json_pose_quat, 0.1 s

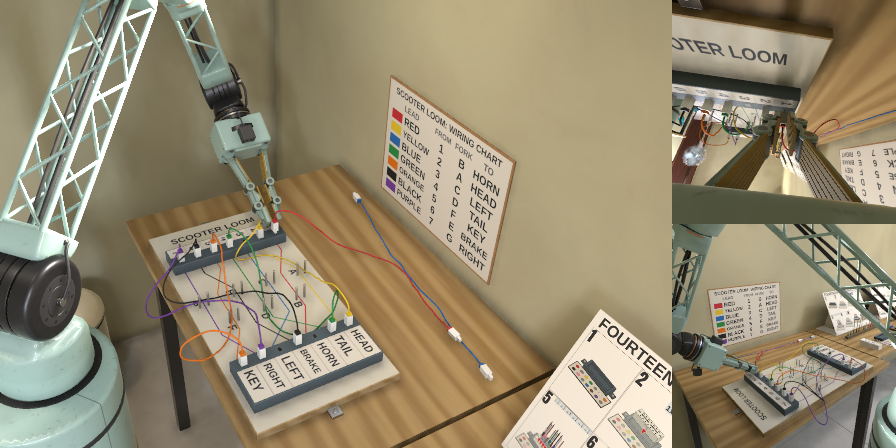R 603 -157 80, -48 -63 -60, 79 -61 0, 12. Camera -565 -784 1029, 75 30 -59, 39 -92 4
{"arm": {"position": [0.603, -0.157, 0.080], "rotation": [0.198, 0.803, 0.396, -0.399], "gripper": 0.012}}

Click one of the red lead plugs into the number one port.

{"arm": {"position": [0.603, -0.157, 0.071], "rotation": [0.195, 0.804, 0.397, -0.396], "gripper": 0.000}}
